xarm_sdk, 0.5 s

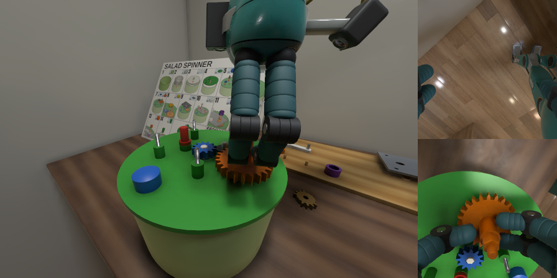R 322 -95 137, -6 5 -100, -93 36 7, 18, tips 0 -19 130, 12 16 130, -12 16 131. L 233 419 302, 1 0 -100, -1 -100 0, 112, tips 0 65 146, 12 -64 147, -12 -64 147. Base. Head -14 24. Camera 198 -22 216, 89 -22 -41, -24 -97 0
right.set_servo_cartesian([321.8, -94.8, 136.8, 175.9, 1.3, -111.5])
right.set_gripper_position(123)
right.move_thumb(0.0, -19.1, 129.7)
right.move_index(11.5, 15.9, 130.4)
right.move_middle(-11.5, 16.5, 131.2)
left.set_servo_cartesian([233.2, 419.2, 301.9, -179.8, -0.8, -0.5])
left.set_gripper_position(758)
left.move_thumb(0.0, 65.5, 145.8)
left.move_index(11.5, -63.9, 146.9)
left.move_middle(-11.5, -64.1, 146.8)
base.move(0.0, 0.0, 0.0)
head.move(-14.0, 24.1)

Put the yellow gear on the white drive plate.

right.set_servo_cartesian([321.8, -94.8, 148.8, 175.9, 1.3, -111.5])
right.set_gripper_position(151)
right.move_thumb(0.0, -19.7, 129.7)
right.move_index(11.5, 19.1, 130.4)
right.move_middle(-11.5, 19.4, 130.2)
left.move_thumb(0.0, 66.4, 146.0)
left.move_index(11.5, -64.3, 147.1)
left.move_middle(-11.5, -64.5, 146.9)
base.move(-0.1, 0.0, 0.0)
